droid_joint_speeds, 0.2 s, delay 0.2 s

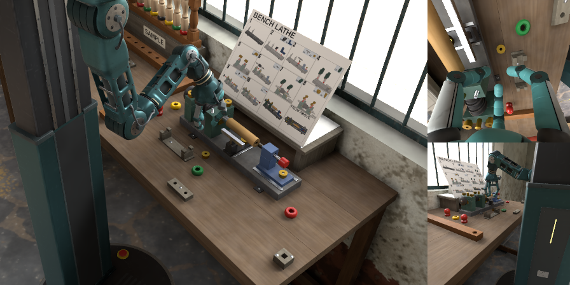R joints -85 5 113 -32 -92 -134, 168 347 129, 0 0 -100, -86 -51 0, 35, tips 0 -26 152, 23 13 153, -22 13 152. Torso joints 789. Base. Camera 812 -753 1093, -37 68 -64, 84 53 7

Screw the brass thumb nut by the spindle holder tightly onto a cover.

[0.07, -0.02, -0.47, -0.18, 0.08, 0.78, 0.76, 0.000, 0.000, 0.000, 0.000, 0.000, 0.000, 0.000, 0.000, 0.000, 0.000, 0.000, 0.000, 0.00]
